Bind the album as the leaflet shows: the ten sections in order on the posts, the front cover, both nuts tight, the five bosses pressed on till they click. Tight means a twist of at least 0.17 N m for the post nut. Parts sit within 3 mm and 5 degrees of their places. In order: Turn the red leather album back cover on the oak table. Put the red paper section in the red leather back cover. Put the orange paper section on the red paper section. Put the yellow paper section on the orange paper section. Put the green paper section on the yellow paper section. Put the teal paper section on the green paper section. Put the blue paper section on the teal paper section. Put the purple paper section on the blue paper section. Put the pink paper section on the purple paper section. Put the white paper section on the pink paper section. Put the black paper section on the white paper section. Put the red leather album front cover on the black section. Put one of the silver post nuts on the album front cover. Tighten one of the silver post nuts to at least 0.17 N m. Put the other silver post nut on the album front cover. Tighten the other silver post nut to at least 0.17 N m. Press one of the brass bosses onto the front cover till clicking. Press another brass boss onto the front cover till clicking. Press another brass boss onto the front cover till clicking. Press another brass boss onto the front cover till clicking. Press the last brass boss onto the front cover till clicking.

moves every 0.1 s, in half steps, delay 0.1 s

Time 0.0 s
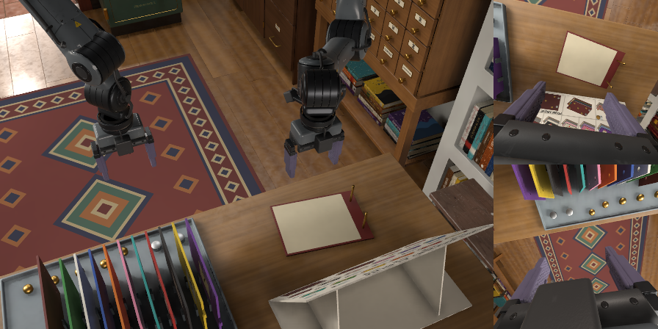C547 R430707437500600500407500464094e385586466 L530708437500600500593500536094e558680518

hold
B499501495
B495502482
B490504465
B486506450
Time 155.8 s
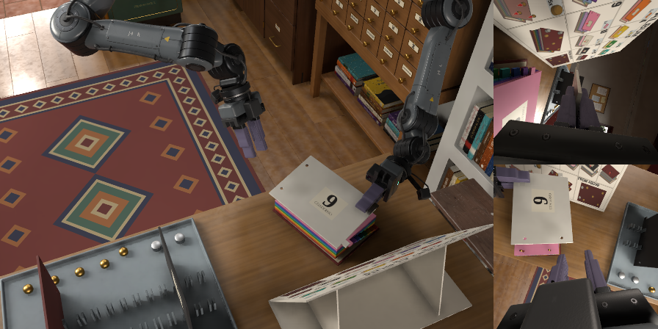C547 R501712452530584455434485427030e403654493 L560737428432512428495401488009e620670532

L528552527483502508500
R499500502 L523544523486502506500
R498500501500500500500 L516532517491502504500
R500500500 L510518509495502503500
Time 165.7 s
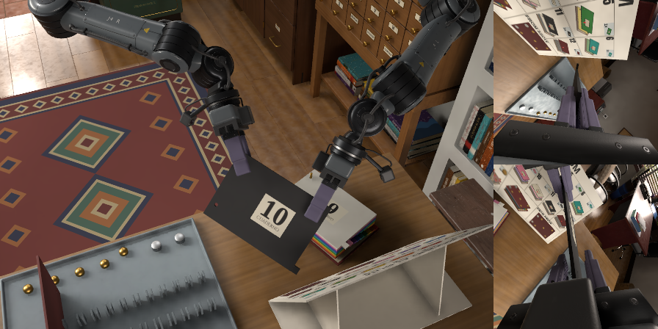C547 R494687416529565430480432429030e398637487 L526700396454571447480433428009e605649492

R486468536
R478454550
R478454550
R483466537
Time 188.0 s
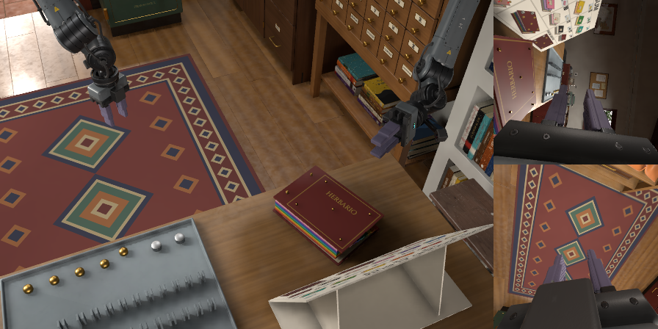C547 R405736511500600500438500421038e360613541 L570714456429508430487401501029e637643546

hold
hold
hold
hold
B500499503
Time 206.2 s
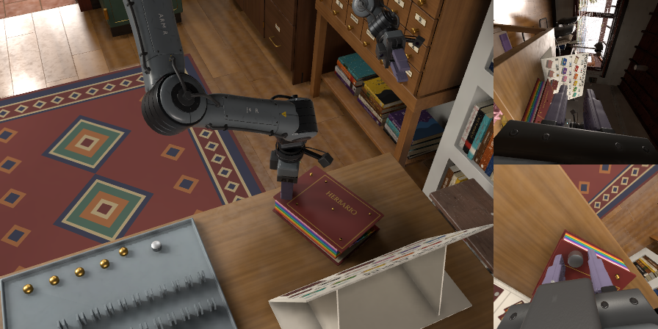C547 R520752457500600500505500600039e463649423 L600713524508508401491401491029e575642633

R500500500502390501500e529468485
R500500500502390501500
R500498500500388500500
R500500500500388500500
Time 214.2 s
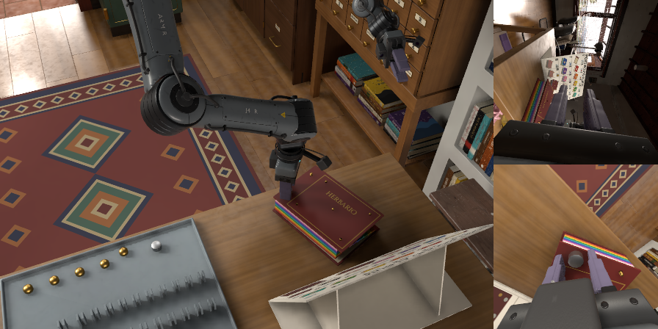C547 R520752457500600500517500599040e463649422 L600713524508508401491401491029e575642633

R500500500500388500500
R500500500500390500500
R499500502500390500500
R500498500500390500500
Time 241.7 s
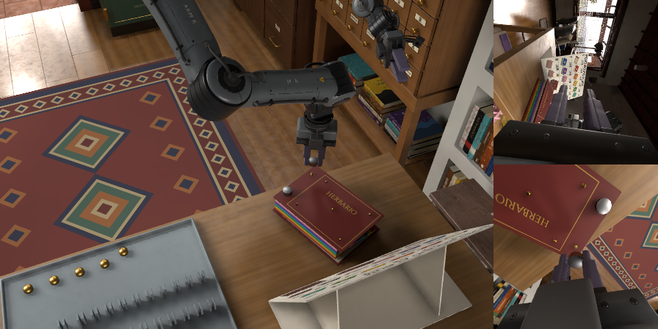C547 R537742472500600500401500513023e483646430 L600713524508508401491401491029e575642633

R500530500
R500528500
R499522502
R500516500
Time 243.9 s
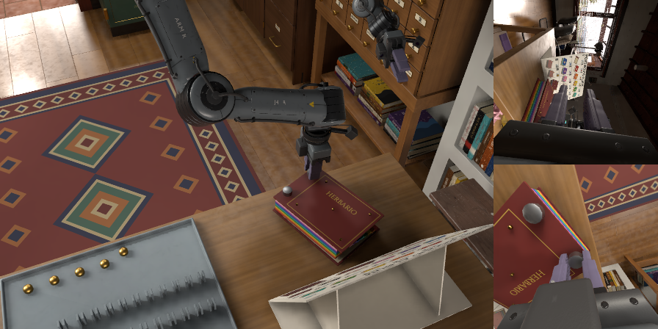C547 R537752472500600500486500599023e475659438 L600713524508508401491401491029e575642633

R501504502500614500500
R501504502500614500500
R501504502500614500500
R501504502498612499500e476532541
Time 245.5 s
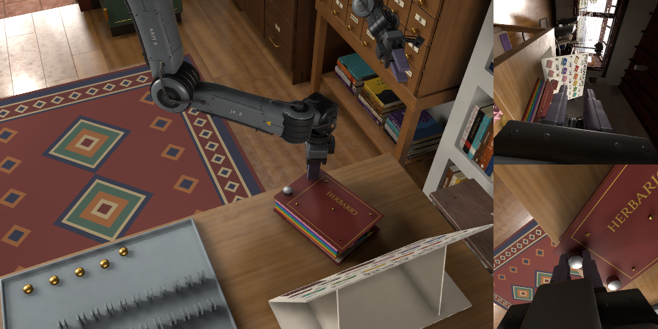C547 R537752472500600500487500401023e455681476 L600713524508508401491401491029e575642633

R500504500500614500500
R498504499500614500500
R498504499500612500500
R498504499500614500500
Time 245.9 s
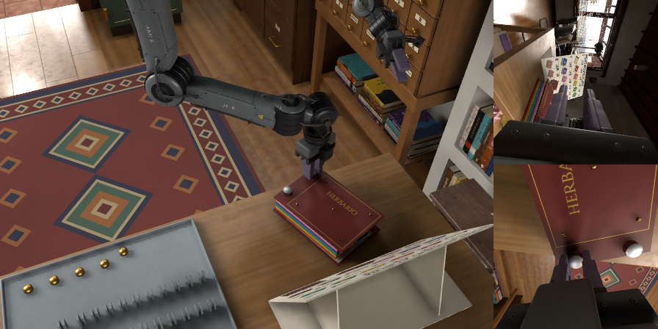C547 R537752472500600500417500444023e451682483 L600713524508508401491401491029e575642633

R498504499500614500500
R496504501500614500500
R496504501500614500500
R496504501500604500500
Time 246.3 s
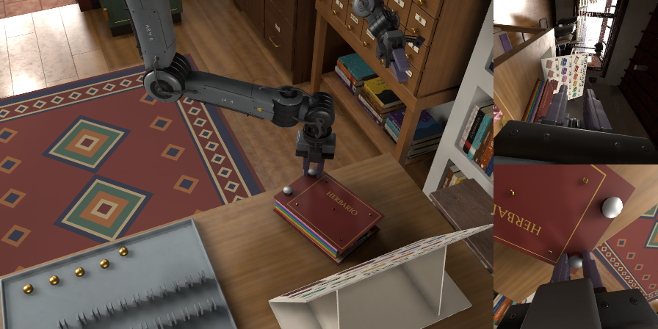C547 R537752472500600500407500536023e449682487 L601713524508508401491401491029e575642633

R496504501500566500500
hold
hold
R498500499
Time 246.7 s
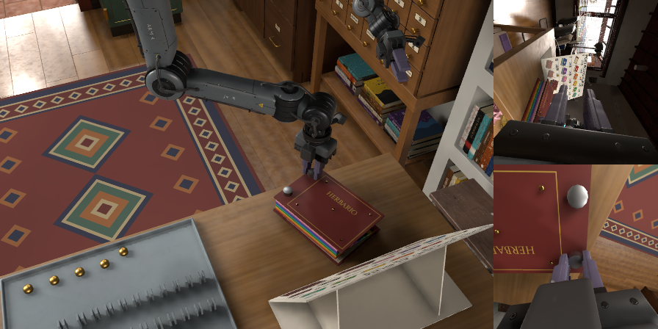C547 R537752472500600500421500561023e449682489 L601713524508508401491401491029e575642633

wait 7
R500500500500500500517
hold
hold
hold
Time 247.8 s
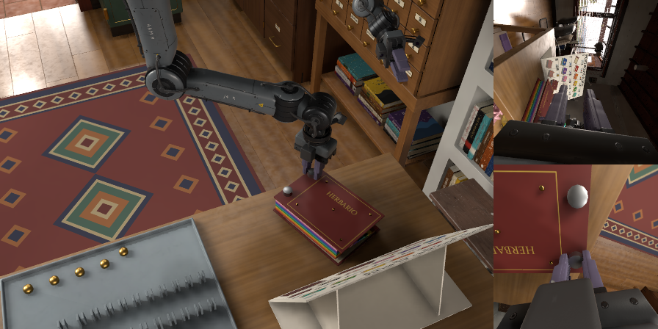C547 R537752472500600500421500561024e450682489 L600713524508508401491401491029e575642633

hold
R500498500500472500500
R500498500500426500500
R500498500500396500500
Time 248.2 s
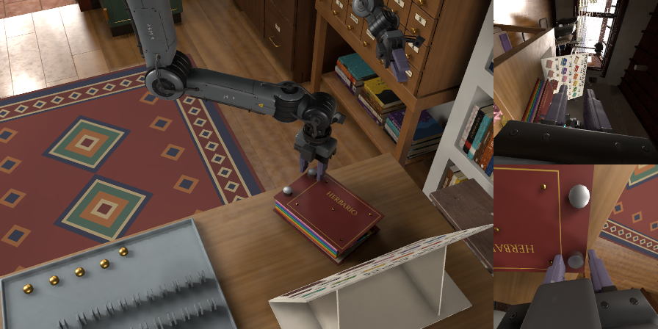C547 R537752472500600500416500554040e449682488 L600713524508508401491401491029e575642633

R500498500500390500500
R500498500500390500500
R500500500500388500500
R500500500500388500500
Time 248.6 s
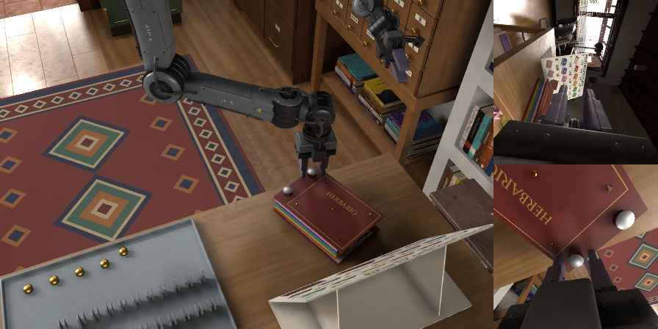C547 R537752472500600500403500476040e449682485 L600713524508508401491401491029e575642633

R500500500502390501500
R501500498501390502500
R502500501500390500500e523496471
R500500500500390500500
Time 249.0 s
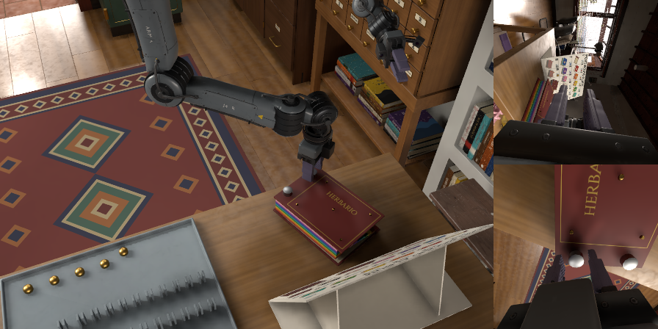C547 R537752472500600500455500411040e451682482 L600713524508508401491401491029e575642633

R499500498499390502500
R500502500501390502500
R502500501502390501500
R502500501502390501500
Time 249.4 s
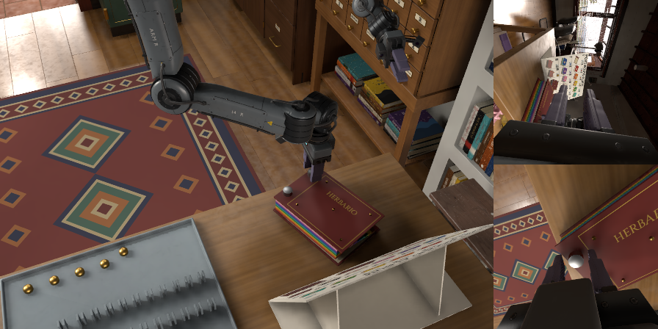C547 R537752472500600500546500411040e457680471 L600713524508508401491401491029e575642633

R500500500500390500500
R500500500500388500500
R498500499501390502500
R501500498501390502500
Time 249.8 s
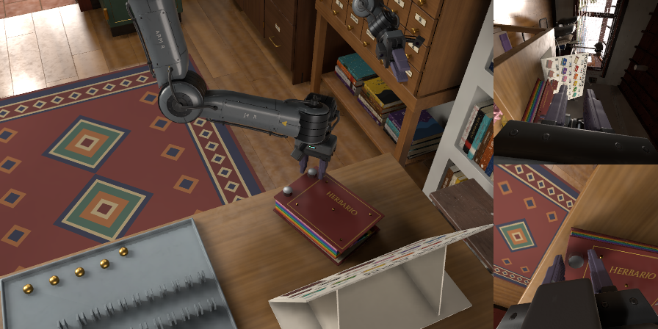C547 R537752472500600499597499477040e463675458 L600713524508508401491401491029e575642633

R502500501502390501500
R500500500500390500500
R500500500500390500500
R500500500502388501500e519476468
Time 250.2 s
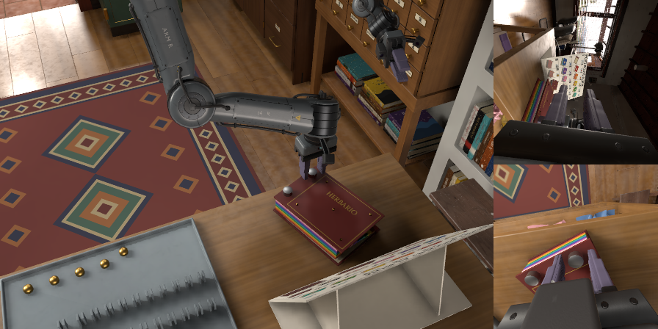C547 R537752472500600500587500548040e467670450 L600713524508508401491401491029e575642633

R500500500502388501500
R500500500500390500500
R500498500500390500500
R502498501502388501500
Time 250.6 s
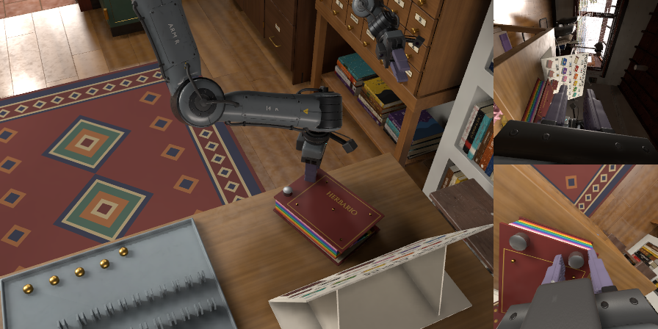C547 R537752472500600500521500598040e471664442 L600713524508508401491401491029e575642633

R500500500502388501500
R500500500500388500500
R500500500500388500500e521474483
R500500500500390500500
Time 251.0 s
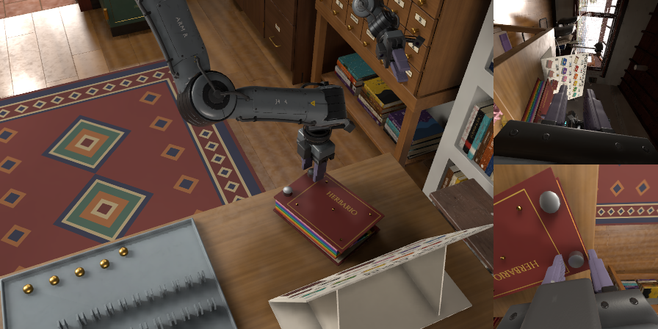C547 R537752472500600500432500573040e478656436 L600713524508508401491401491029e575642633

R500500500500390500500
R500500500500418500500
R500500500502464501500
hold
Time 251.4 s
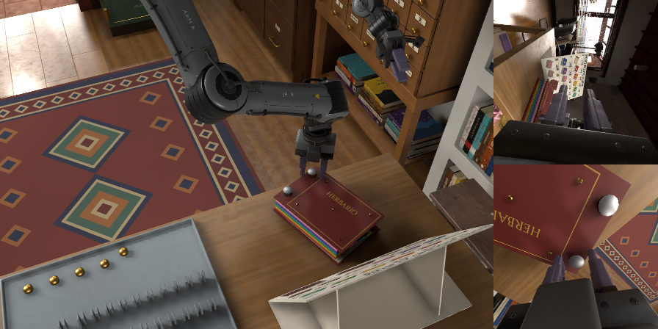C547 R537752472500600500401500514040e481652433 L600713524508508401491401491029e575642633

R500500500500500500500
R500500500500500500477
hold
hold
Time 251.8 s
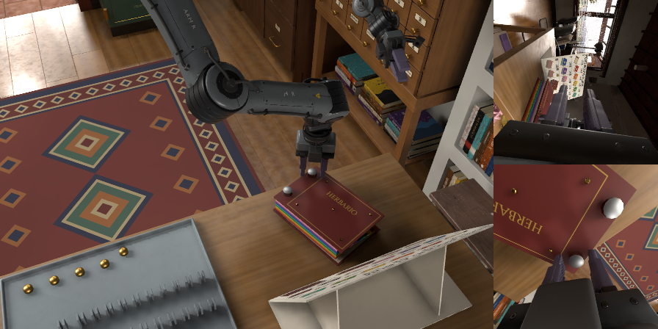C547 R537752472500600500401500513040e481652433 L600713524508508401491401491029e575642633

hold
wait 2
R500500500500502500492
R500500500500530500500
R502498501500574500500
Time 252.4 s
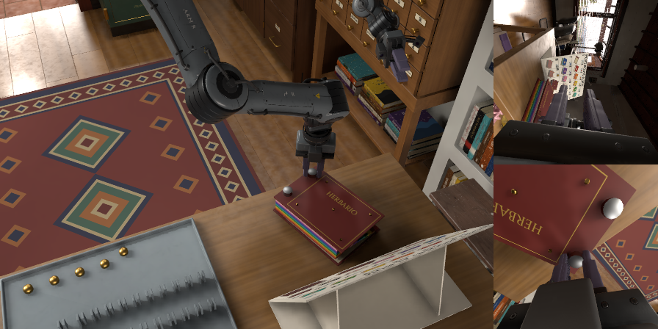C547 R537752472500600500401500514024e481652433 L600713524508508401491401491029e575642633

R502498501500602500500
R502498501500612500500e473534522
R502498501500612500500
R502498501500612500500
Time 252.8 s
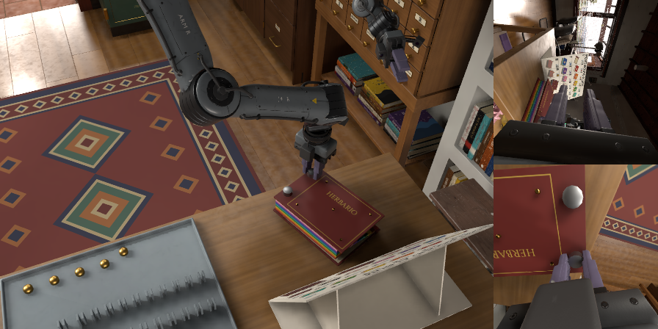C547 R537752472500600500432500574024e477657437 L600713524508508401491401491029e575642633

R502498501500612500500
R502498501500612500500
R502498501500610500500
R502498501498610499500e474530532
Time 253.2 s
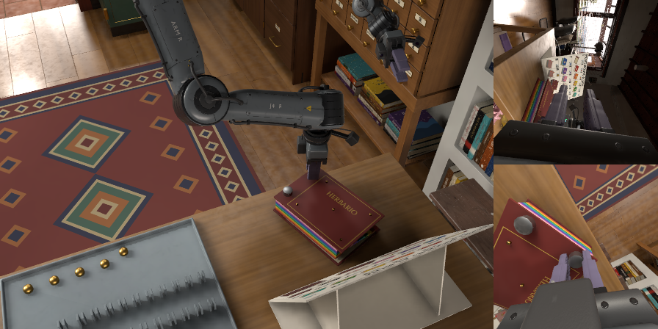C547 R537752472500600500511500599024e472663442 L600713524508508401491401491029e575642633

R502498501498612499500
R500498500500612500500
R500500500500612500500
R500500500500612500500
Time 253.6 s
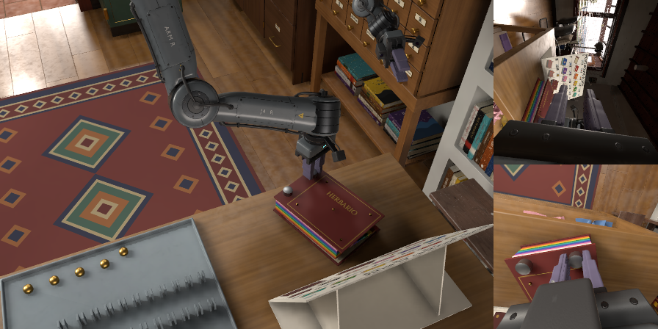C547 R537752472500600500587500548024e466671451 L600713524508508401491401491029e575642633

R500500500500612500500e476528547
R500500500498610499500
R500498500498610499500
R500500500501612498500
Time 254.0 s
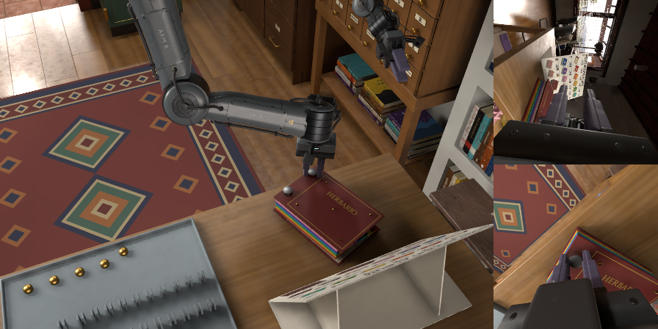C547 R537752472500600500597500476024e463675459 L600713524508508401491401491029e575642633

R502500501501612498500
R500500500500612500500
R499500502500610500500
R499500502500610500500
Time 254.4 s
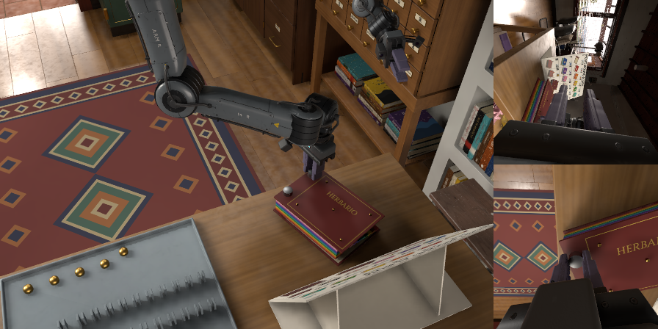C547 R537752472500600500546500411024e458680471 L600713524508508401491401491029e575642633

R499500502500612500500
R499500502500612500500
R499500502500610500500
R499500502500610500500
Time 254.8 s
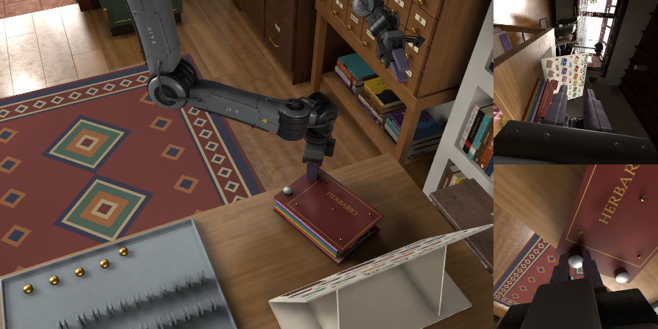C547 R537752472500600500454500411024e451682481 L600713524508508401491401491029e575642633

R499500502500612500500
R499500502500612500500
R499500502500610500500
R499500502500610500500
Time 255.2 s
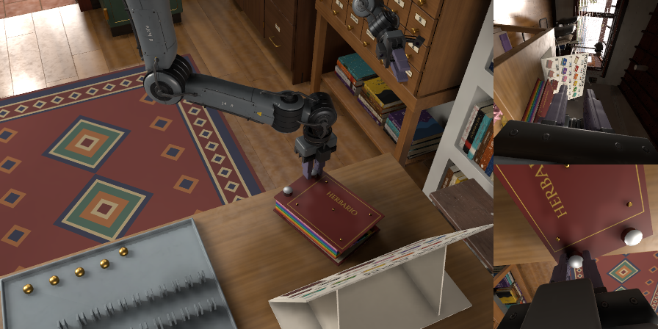C547 R537752472500600500406500466024e449682485 L600713524508508401491401491029e575642633

R499500502500612500500
R499500502500610500500
R499500502500580500500
R501500502500536500500
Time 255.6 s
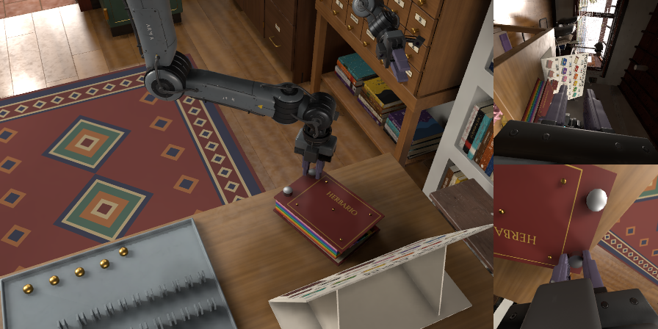C547 R537752472500600500412500548024e449682488 L600713524508508401491401491029e575642633

hold
hold
R499500502500500500516
hold
hold
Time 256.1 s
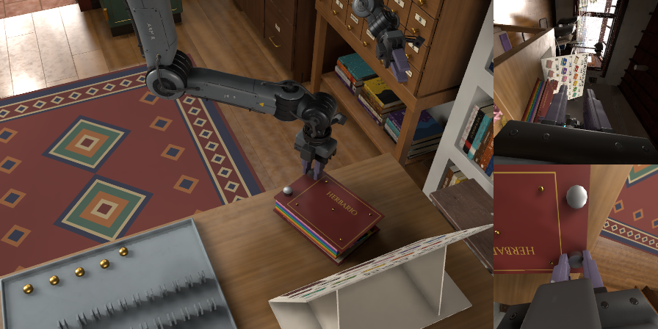C547 R537752472500600500421500562024e450682489 L600713524508508401491401491029e575642633

hold
R502500501500498500500
R502498499500470500500
R502498499500426500500
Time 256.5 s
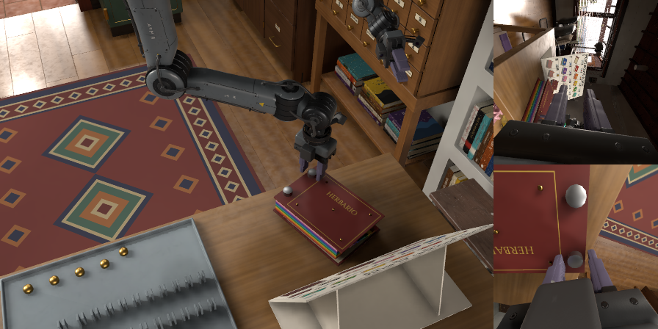C547 R537752472500600500419500559040e450682489 L600713524508508401491401491029e575642633

R501500498500400500500
R499500498500392500500
R500500500500392500500
R500500500500392500500
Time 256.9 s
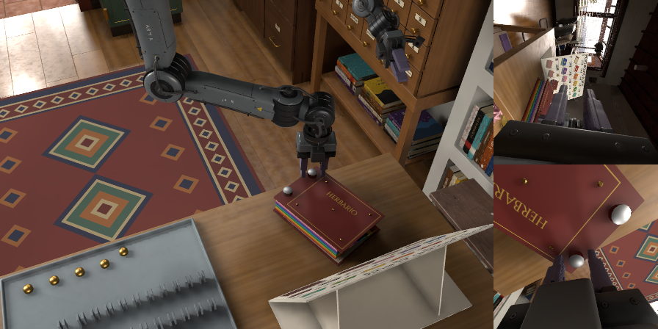C547 R537752472500600500401500488040e449682486 L600713524508508401491401491029e575642633

R500500500500392500500e510500480
R500500500502392501500
R501500498502392501500
R499500502502392501500
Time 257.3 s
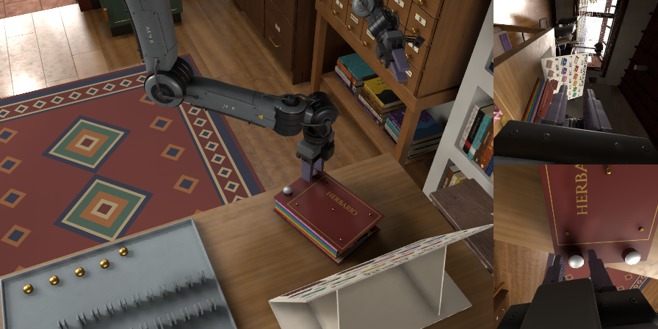C547 R537752472500600500442500419040e451682482 L600713524508508401491401491029e575642633

R500500500500394500500
R501500498500394500500e525492463
R500500500499392502500
R500500500499392502500
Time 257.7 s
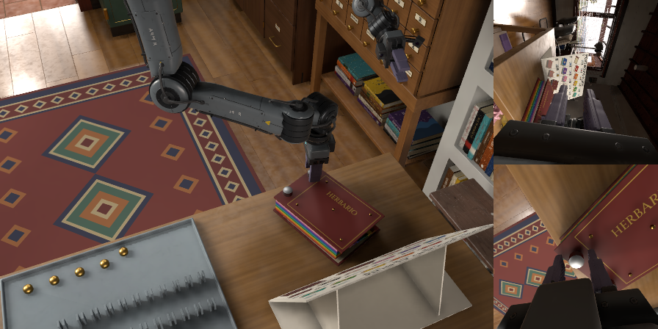C547 R537752472500600499531499405040e456680473 L600713524508508401491401491029e575642633

R502500501502392501500
R501500498502392501500
R501500498500394500500
R500500500499394502500
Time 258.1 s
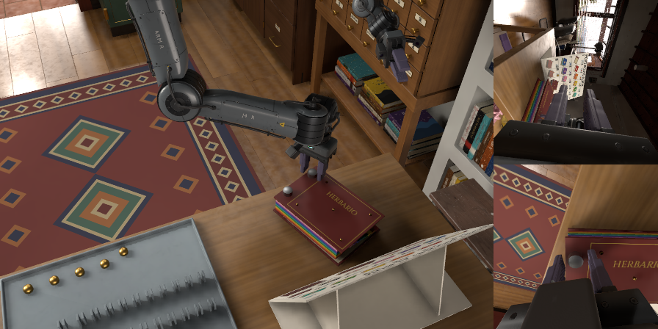C547 R538752472501600500591499458040e461676461 L600713524508508401491401491029e575642633

R500500500501392502500
R500500500502392501500
R500500500500392500500
R499500502500392500500
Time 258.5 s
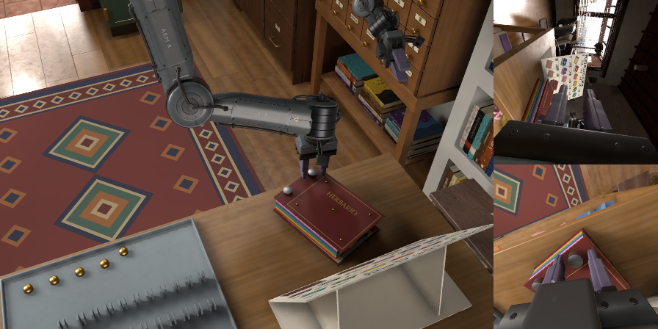C547 R537752472500600499592500539040e466671450 L600713524508508401491401491029e575642633

R502500501502394501500e519476468
R500500500502392501500
R498500499500392500500
R500500500500392500500
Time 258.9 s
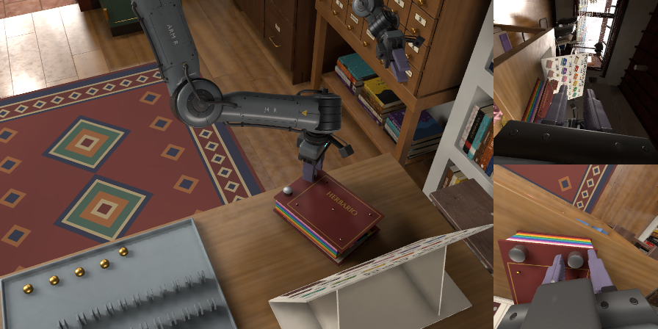C547 R537752472500600500534500594040e471665443 L600713524508508401491401491029e575642633

R502500501500392500500
R500500500500392500500
R500498500502392501500e520476481
R500498500501392502500
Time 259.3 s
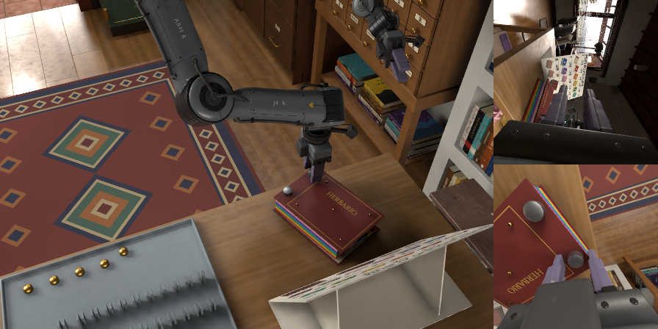C547 R537752472500600500454500589040e476659437 L600713524508508401491401491029e575642633

R500500500500392500500
R500500500500392500500
R498500499500420500500
R502500501500464500500
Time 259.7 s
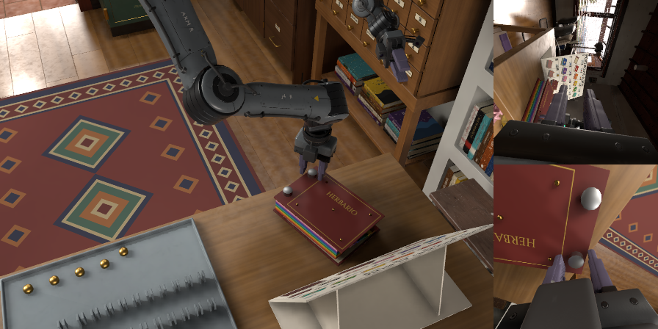C547 R537752472500600500408500538040e480654435 L600713524508508401491401491029e575642633

hold
hold
R500498500500500500478
hold
hold
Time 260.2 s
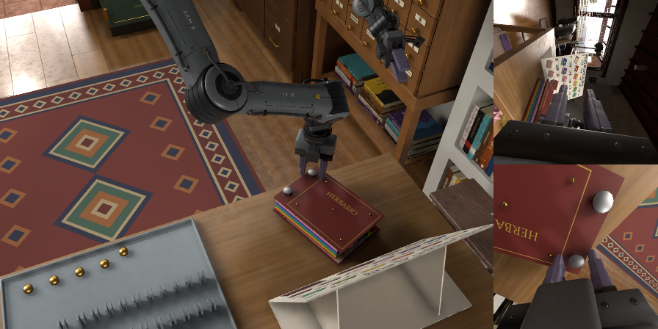C547 R537752472500600500405500530040e481653434 L600713524508508401491401491029e575642633

hold
hold
hold
hold
